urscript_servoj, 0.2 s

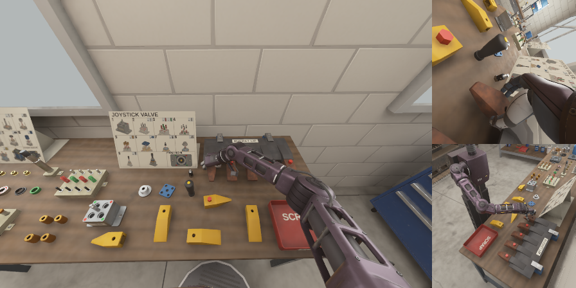R joints 62 7 -82 65 84 -45 -64, 523 140 73, 32 9 -94, -26 97 0, 49, tips 13 9 105, 20 71 106, 5 69 106, -8 34 56, -18 33 50. Torso joints 789. Base. Camera 130 19 652, 68 17 -71, 25 -97 0
servoj([1.0760, 0.1207, -1.4384, 1.1353, 1.4701, -0.7798, -1.1148])
rq_move(100)
set_thumb([0.013, 0.009, 0.105])
set_index([0.020, 0.071, 0.106])
set_middle([0.005, 0.069, 0.106])
set_ring([-0.008, 0.034, 0.056])
set_little([-0.018, 0.033, 0.050])
set_torso([0.789])
set_base([0.000, 0.000, 0.0000])

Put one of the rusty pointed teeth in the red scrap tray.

servoj([1.0519, 0.1110, -1.4386, 1.1073, 1.4648, -0.7615, -1.1418])
rq_move(119)
set_thumb([0.013, 0.012, 0.105])
set_index([0.020, 0.067, 0.106])
set_middle([0.005, 0.063, 0.106])
set_ring([-0.008, 0.033, 0.056])
set_little([-0.017, 0.033, 0.050])
set_base([0.000, 0.000, 0.0001])
